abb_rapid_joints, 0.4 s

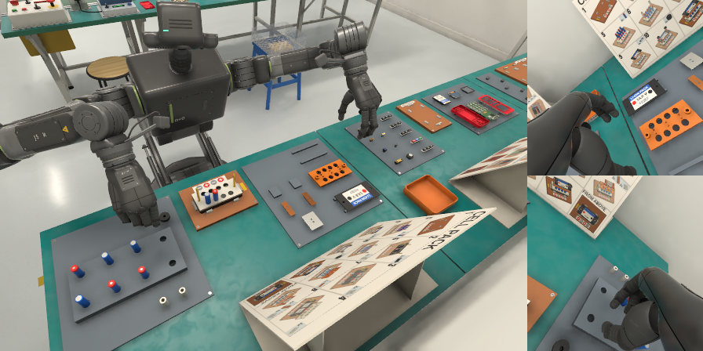R joints 135 57 -84 113 81 -88 56, 554 -232 101, 0 0 -100, 100 0 0, 10, tips 15 29 124, 15 65 126, 6 44 74, -10 41 66, -22 39 59. L joints 138 66 -80 103 86 -91 36, 553 338 148, 0 0 -100, -100 0 0, 73, tips 15 -3 124, 24 -91 125, 6 -91 125, -10 -41 66, -21 -39 60. Torso joints 73. Base. Camera 960 -217 639, -55 37 -75, 50 86 5
T_ROB_R: MoveAbsJ [135.1,57.0,-84.1,113.0,81.5,-87.8,55.7], vmax, fine, tool0;
T_ROB_R: g_MoveTo 10.3;
T_ROB_R: Set_thumb [14.9,29.0,124.4];
T_ROB_R: Set_index [15.5,65.1,126.0];
T_ROB_R: Set_middle [6.4,43.5,74.1];
T_ROB_R: Set_ring [-9.9,40.5,65.7];
T_ROB_R: Set_little [-21.6,39.4,59.5];
T_ROB_L: MoveAbsJ [137.8,66.3,-79.9,102.9,85.9,-91.2,36.2], vmax, fine, tool0;
T_ROB_L: g_MoveTo 73.1;
T_ROB_L: Set_thumb [15.0,-2.7,124.5];
T_ROB_L: Set_index [23.5,-90.5,125.3];
T_ROB_L: Set_middle [6.3,-91.1,125.1];
T_ROB_L: Set_ring [-9.7,-40.6,65.6];
T_ROB_L: Set_little [-21.4,-38.6,59.7];
Set_torso [72.5];
Set_base [0.0,0.0,0.0];

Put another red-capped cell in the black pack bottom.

T_ROB_R: MoveAbsJ [131.6,64.3,-83.8,111.3,80.0,-84.2,46.9], vmax, fine, tool0;
T_ROB_R: g_MoveTo 10.2;
T_ROB_R: Set_thumb [14.9,29.1,124.4];
T_ROB_R: Set_index [15.4,64.9,125.9];
T_ROB_R: Set_middle [6.1,43.6,73.7];
T_ROB_R: Set_ring [-10.0,40.3,65.0];
T_ROB_R: Set_little [-21.7,39.5,59.0];
T_ROB_L: g_MoveTo 73.7;
T_ROB_L: Set_thumb [15.1,-2.0,124.4];
T_ROB_L: Set_index [23.5,-90.9,125.2];
T_ROB_L: Set_middle [6.3,-91.4,125.1];
T_ROB_L: Set_ring [-9.7,-40.6,65.1];
T_ROB_L: Set_little [-21.2,-38.6,59.7];
Set_base [0.1,-0.1,0.0];
